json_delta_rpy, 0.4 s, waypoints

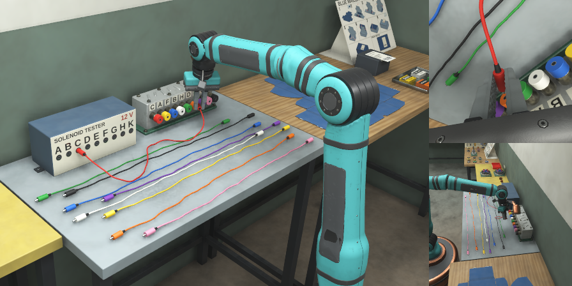R 685 -275 97, 12 -13 -98, 73 68 0, 13. Camera -126 1131 865, 41 -77 -49, -86 -50 6

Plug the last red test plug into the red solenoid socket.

{"arm": {"position": {"x": 22.0, "y": 82.9, "z": -4.0}, "rotation": {"roll": 0.3, "pitch": -0.2, "yaw": 20.7}, "grip": 0.00}}
